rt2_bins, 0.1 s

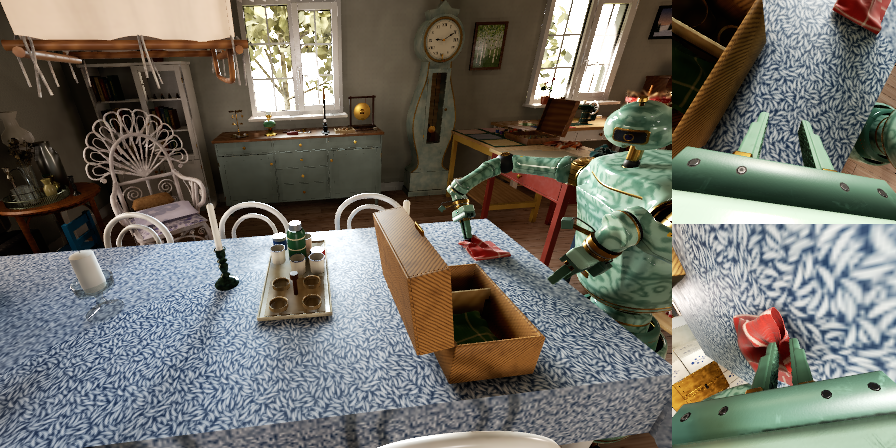R 528 -172 32, -19 61 -77, 23 -74 -63, 16. L 407 303 174, 25 -36 -90, -84 -55 -1, 40. Base. Camera 857 1073 683, 16 -88 -44, -99 -17 -3

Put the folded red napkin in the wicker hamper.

0 131 125 130 119 126 128 219 128 128 128 128 128 128 162 128 128 128
